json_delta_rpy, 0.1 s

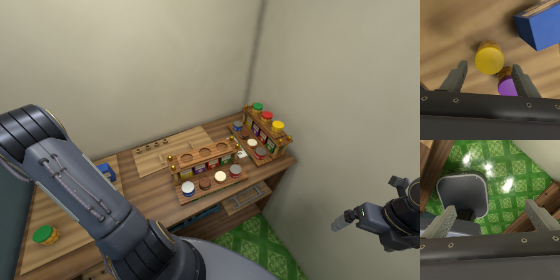R 310 -287 233, 0 0 -100, 0 -100 0, 110. L 155 683 101, 0 0 -100, 34 -94 0, 70. Base. Head 23 46. Camera 45 32 726, 63 27 -73, 39 -92 0

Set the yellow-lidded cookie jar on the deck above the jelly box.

{"left": {"position": {"x": -0.2, "y": 0.4, "z": -11.1}}}
